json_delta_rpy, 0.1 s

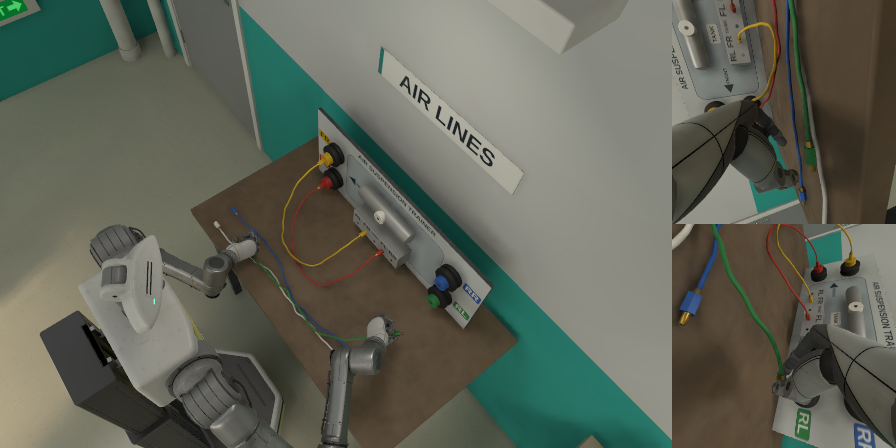R 613 -304 878, 61 -29 -74, 39 92 -5, 1, tips 17 39 135, 17 63 137, 7 49 67, -11 47 60. L 436 294 821, 32 78 -54, -92 38 0, 25, tips 14 -22 134, 16 -79 135, 7 -47 80, -11 -43 71. Base. Camera 131 -603 2493, 31 39 -87, 80 -61 1

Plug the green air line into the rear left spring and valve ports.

{"right": {"grip": 0.00}, "left": {"position": {"x": -2.2, "y": -1.9, "z": -1.8}, "rotation": {"roll": 0.0, "pitch": 0.0, "yaw": 2.2}, "grip": 0.17, "thumb": {"thumb_x": 0.5, "thumb_y": -2.0, "thumb_z": 0.0}, "index": {"index_x": 0.0, "index_y": 2.0, "index_z": 0.0}}}
